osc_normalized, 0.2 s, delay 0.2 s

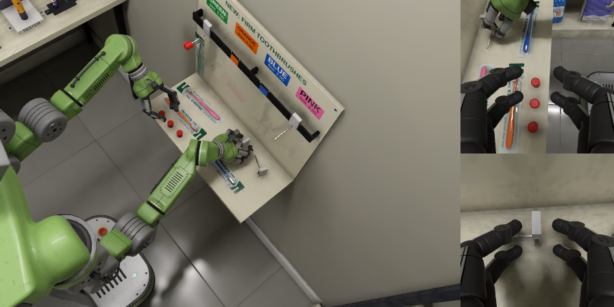R 699 -108 34, 74 -6 -67, -6 -100 3, 36, tips 18 -26 147, 18 26 147, -18 28 147, -18 -28 147. L 539 106 139, 13 -69 -72, -99 -7 -12, 36, tips 18 26 147, 18 -26 147, -18 -26 147, -18 26 147. Base. Camera 176 -468 1389, 32 24 -92, 76 -64 10

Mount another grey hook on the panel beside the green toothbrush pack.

[0.000, 0.000, 0.000, 0.000, 0.000, 0.000, 1.00, 0.000, 0.000, 0.000, 0.000, -0.027, -0.010, 0.000, 0.000, 0.000, 0.000, 0.000, 0.000, 0.000, 0.000, 0.000, 0.000, 0.000, 0.000, 0.42, 0.000, 0.000, 0.000, 0.000, 0.000, 0.000, 0.000, 0.000, 0.000, 0.000, 0.000, 0.000, 0.000, 0.000, 0.000]
